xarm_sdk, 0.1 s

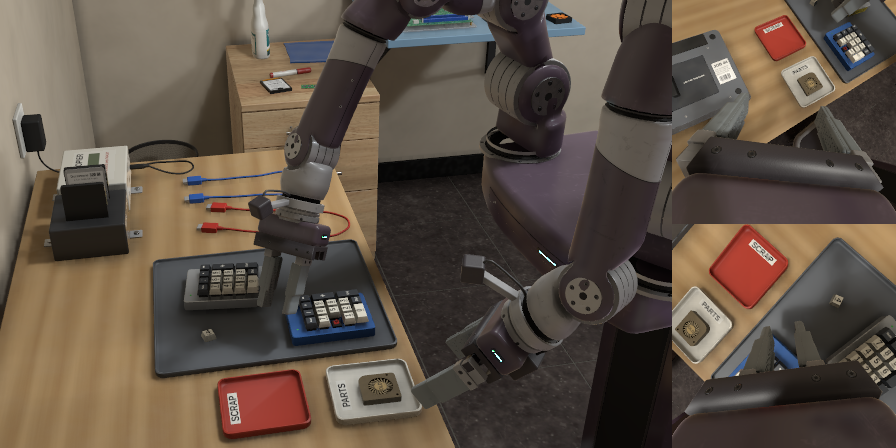R 500 -63 69, 35 36 -86, 72 -69 0, 31. L 367 219 138, 49 -47 -73, -72 -70 -3, 94. Base. Camera 716 924 791, -25 -82 -51, -95 30 0
right.set_servo_cartesian([499.6, -63.1, 68.8, -180.0, -30.2, 46.2])
right.set_gripper_position(280)
left.set_servo_cartesian([367.2, 219.4, 137.6, -177.4, -42.9, -47.5])
left.set_gripper_position(850)
base.move(0.0, 0.0, 0.0)

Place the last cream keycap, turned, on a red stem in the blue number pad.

right.set_servo_cartesian([548.5, -77.4, 62.7, -181.0, -31.4, 28.2])
left.set_servo_cartesian([367.5, 219.3, 137.3, -177.4, -42.8, -47.5])
